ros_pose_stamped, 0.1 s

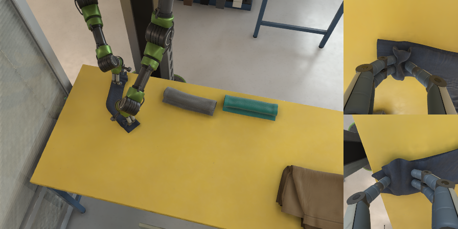R 237 -72 820, 0 0 -100, 100 -5 0, 41, tips 0 -30 146, 12 29 147, -12 29 147. L 482 46 832, -1 0 -100, -52 -86 0, 16, tips 0 17 146, 12 -16 146, -12 -16 147. Base. Camera 1177 500 2328, -45 -14 -88, -23 97 -3
right_pose: {position: {x: 0.2372, y: -0.0721, z: 0.8204}, orientation: {x: 0.726, y: 0.688, z: 0.000, w: 0.002}}
right_gripper: {position: 0.0415}
right_thumb: {thumb_x: 0.0000, thumb_y: -0.0297, thumb_z: 0.1455}
right_index: {index_x: 0.0115, index_y: 0.0289, index_z: 0.1466}
right_middle: {middle_x: -0.0115, middle_y: 0.0289, middle_z: 0.1470}
left_pose: {position: {x: 0.4822, y: 0.0462, z: 0.8316}, orientation: {x: -0.963, y: 0.269, z: 0.003, w: 0.000}}
left_gripper: {position: 0.0158}
left_thumb: {thumb_x: 0.0000, thumb_y: 0.0172, thumb_z: 0.1457}
left_index: {index_x: 0.0115, index_y: -0.0155, index_z: 0.1465}
left_middle: {middle_x: -0.0115, middle_y: -0.0159, middle_z: 0.1467}
base: {forward: 0.0000, left: 0.0000, turn_left: 0.000}

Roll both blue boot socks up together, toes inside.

right_pose: {position: {x: 0.2372, y: -0.0720, z: 0.8196}, orientation: {x: 0.726, y: 0.688, z: -0.001, w: 0.001}}
right_gripper: {position: 0.0413}
right_thumb: {thumb_x: 0.0000, thumb_y: -0.0295, thumb_z: 0.1455}
right_index: {index_x: 0.0115, index_y: 0.0282, index_z: 0.1466}
right_middle: {middle_x: -0.0115, middle_y: 0.0292, middle_z: 0.1474}
left_pose: {position: {x: 0.4786, y: 0.0400, z: 0.8319}, orientation: {x: -0.963, y: 0.269, z: 0.003, w: 0.000}}
left_gripper: {position: 0.0162}
left_thumb: {thumb_x: 0.0000, thumb_y: 0.0175, thumb_z: 0.1458}
left_index: {index_x: 0.0115, index_y: -0.0157, index_z: 0.1468}
left_middle: {middle_x: -0.0115, middle_y: -0.0161, middle_z: 0.1469}
